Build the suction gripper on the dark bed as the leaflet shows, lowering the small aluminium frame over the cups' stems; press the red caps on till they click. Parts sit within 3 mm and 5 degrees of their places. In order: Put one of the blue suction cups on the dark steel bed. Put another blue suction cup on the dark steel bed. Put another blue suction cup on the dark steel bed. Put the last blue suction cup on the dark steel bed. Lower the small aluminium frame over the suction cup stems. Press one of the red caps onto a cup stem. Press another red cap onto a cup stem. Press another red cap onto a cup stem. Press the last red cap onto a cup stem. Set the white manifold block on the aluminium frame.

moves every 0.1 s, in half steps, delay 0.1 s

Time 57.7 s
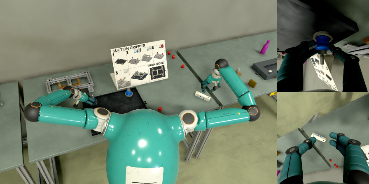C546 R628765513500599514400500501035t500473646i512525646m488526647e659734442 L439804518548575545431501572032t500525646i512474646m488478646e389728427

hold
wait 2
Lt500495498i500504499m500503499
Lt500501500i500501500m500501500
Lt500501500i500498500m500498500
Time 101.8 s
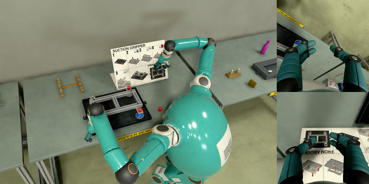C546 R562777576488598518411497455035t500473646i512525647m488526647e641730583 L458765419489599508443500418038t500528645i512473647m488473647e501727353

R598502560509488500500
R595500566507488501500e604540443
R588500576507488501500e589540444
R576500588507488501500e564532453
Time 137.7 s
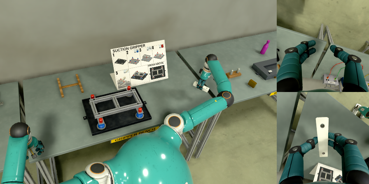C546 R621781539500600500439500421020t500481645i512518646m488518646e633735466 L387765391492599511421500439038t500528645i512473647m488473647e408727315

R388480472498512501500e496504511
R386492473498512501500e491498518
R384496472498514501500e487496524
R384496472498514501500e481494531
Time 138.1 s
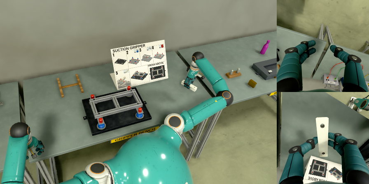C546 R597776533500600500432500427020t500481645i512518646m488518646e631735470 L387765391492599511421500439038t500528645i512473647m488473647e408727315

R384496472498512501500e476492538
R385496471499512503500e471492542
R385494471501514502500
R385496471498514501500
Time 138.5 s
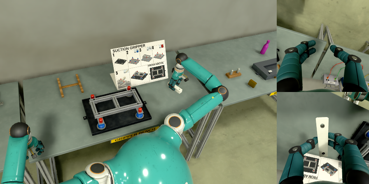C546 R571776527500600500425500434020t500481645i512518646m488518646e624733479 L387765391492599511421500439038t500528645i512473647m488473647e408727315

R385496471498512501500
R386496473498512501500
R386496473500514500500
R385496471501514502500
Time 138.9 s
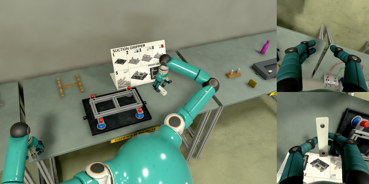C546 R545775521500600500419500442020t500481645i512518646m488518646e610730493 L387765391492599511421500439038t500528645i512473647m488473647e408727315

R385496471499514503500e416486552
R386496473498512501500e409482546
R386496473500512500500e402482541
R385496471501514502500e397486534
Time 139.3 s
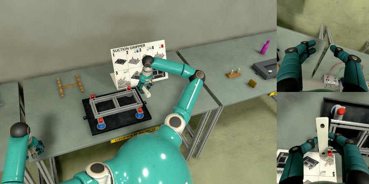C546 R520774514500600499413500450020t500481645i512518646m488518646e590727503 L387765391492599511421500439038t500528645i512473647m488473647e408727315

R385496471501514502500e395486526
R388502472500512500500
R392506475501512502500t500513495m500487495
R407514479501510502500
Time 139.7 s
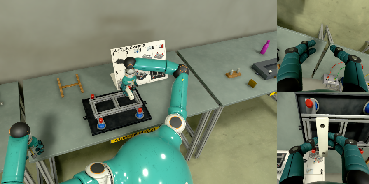C546 R494774508500600500409500459020t500481645i512518646m488518646e566725508 L387765391492599511421500439038t500528645i512473647m488473647e408727315

R428518483501508502500
R457520489
R480518494
R493510499498502501500
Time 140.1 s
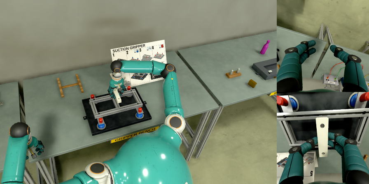C546 R481779505500600500407500464020t500481645i512518646m488518646e555727508 L387765391492599511421500439038t500528645i512473647m488473647e408727315

hold
R502500499500500500500
hold
hold
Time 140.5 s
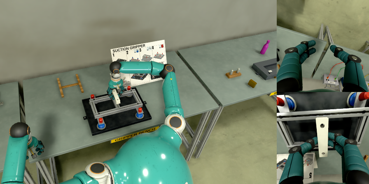C546 R480779505500600500407500464020t500481645i512518646m488518646e555727509 L387765391492599511421500439038t500528645i512473647m488473647e408727315

hold
R501512502499496503500
R499524503500494504500e510504502
R499526503
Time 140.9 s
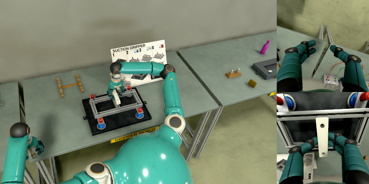C546 R480782505498600499407498462020t500481645i512518646m488518646e556728509 L387765391492599511421500439038t500528645i512473647m488473647e408727315

R501522502
R500524500501500502500
R500522500
R500522500
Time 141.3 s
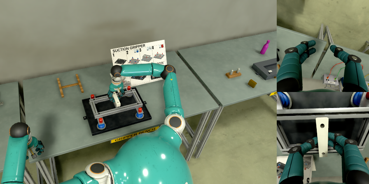C546 R480787505497600500408497462020t500481645i512518646m488518646e557730510 L387765391492599511421500439038t500528645i512473647m488473647e408727315

R500518500
R500510500
hold
hold
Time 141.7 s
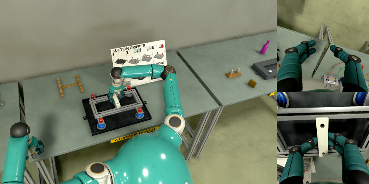C546 R480790505497600500408497462023t500479645i512519646m488519647e557731510 L387765391492599511421500439038t500528645i512473647m488473647e408727315

Rt500506498i500495498m500493498
Rt500499500i500499500m500499500
Rt500498500i500502500m500502500
Rt500498500i500503500m500503500
Rt500497500i500504500m500504500
Rt500492500i500508500m500508500
Rt500493500
Ri500505500
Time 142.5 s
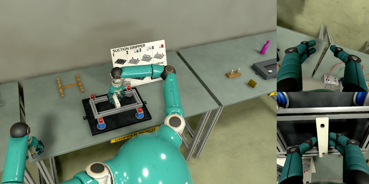C546 R480790505497600500408497462036t500473646i512526646m488525647e557731510 L387765391492599511421500439038t500528645i512473647m488473647e408727315

hold
hold
Rm500501500
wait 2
R500486500
R502468499
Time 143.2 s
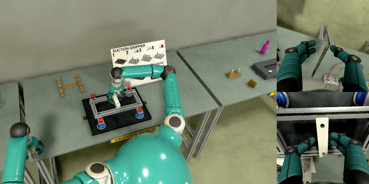C546 R480790505497600500408497462040t500471645i512528646m488528647e557730510 L387765391492599511421500439038t500528645i512473647m488473647e408727315

R516444501
R536428507
R568436513e564474490
R594454518e589482488
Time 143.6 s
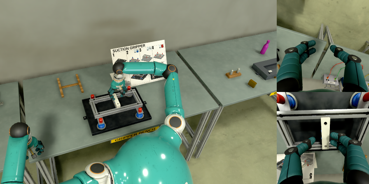C546 R486777506497600500408497462040t500471645i512528646m488528647e565725508 L387765391492599511421500439038t500528645i512473647m488473647e408727315

R607464521
R607468521
R604468520
R599470518
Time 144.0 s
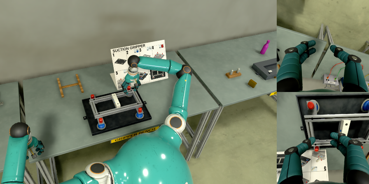C546 R509769511496600500408497462040t500471645i512528646m488528647e587725504 L387765391492599511421500439038t500528645i512473647m488473647e408727315

R585474516
R568480513
R546488509
R528494507
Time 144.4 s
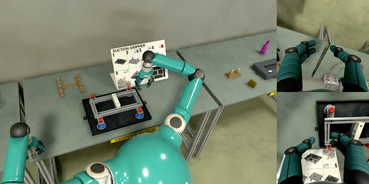C546 R527763514497600500408497462040t500471645i512528646m488528647e599727499 L387765391492599511421500439038t500528645i512473647m488473647e408727315

R511496504
R503498501
hold
hold
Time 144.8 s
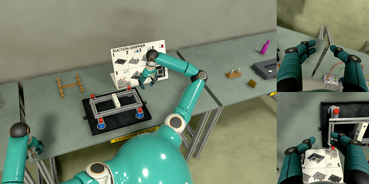C546 R529762515497600500408497462040t500471645i512528646m488528647e600727498 L387765391492599511421500439038t500528645i512473647m488473647e408727315

hold
hold
hold
hold
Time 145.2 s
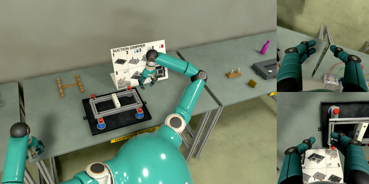C546 R529763515497600500408497462040t500471645i512528646m488528647e600727498 L387765391492599511421500439038t500528645i512473647m488473647e408727315

hold
hold
hold
hold
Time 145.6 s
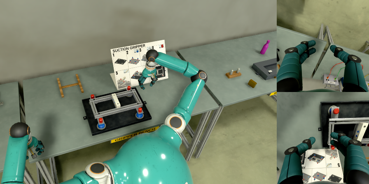C546 R529763515497600500408497462040t500471645i512528646m488528647e600727498 L387765391492599511421500439038t500528645i512473647m488473647e408727315

done
